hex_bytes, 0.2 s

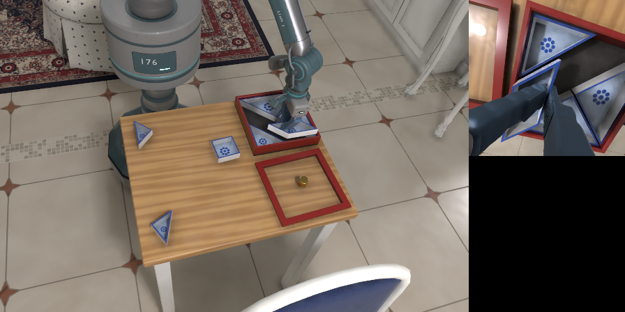R 247 950 806, -1 100 1, -27 -1 96, 2. Base. Camera 1007, 8 81 58, 100 -9 0

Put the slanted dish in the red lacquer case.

80280183D800800800FFF800800800
